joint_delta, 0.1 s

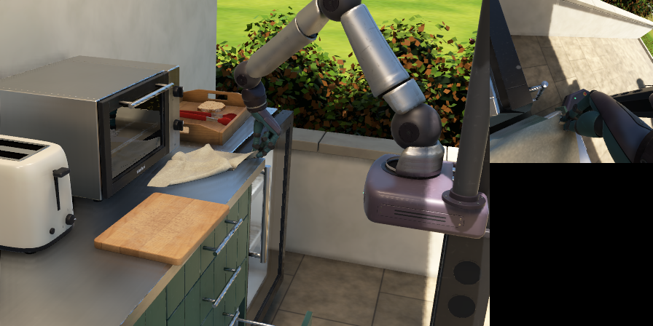R joints 14 39 -5 91 -13 62 135, 499 -187 932, 26 17 -95, -79 -53 -31, 0, tips 16 41 126, 25 52 126, 6 50 127, -10 43 56, -22 41 51. Torso joints 700. Camera 30 1467 1535, 27 -90 -35, -95 -30 3

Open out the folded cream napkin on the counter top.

R500500500499500501499500t500517495i497491497m499493496r499500500l500500501
